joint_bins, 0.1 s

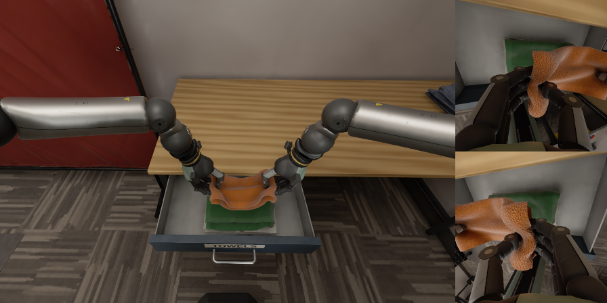R joints 87 48 -99 110 -64 3 -119, 487 -149 864, 0 32 -95, -1 -95 -32, 8, tips 0 -20 145, 23 -1 146, 0 6 147, -23 1 145. L joints 92 34 -106 107 -58 2 -107, 488 52 865, 0 -32 -95, -1 -95 32, 8, tips 0 19 145, 23 -1 146, 0 -6 148, -23 -2 146. Torso joints 718. Base. Head 0 49. Camera 133 0 1442, 66 0 -75, 0 -100 0

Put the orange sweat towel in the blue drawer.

123 128 126 128 132 123 126 0 128 128 128 128 128 128 128 128 128 128 128 128 123 128 126 129 131 123 126 0 128 128 128 128 128 128 128 128 128 128 128 128 128 128 128 128 128 128
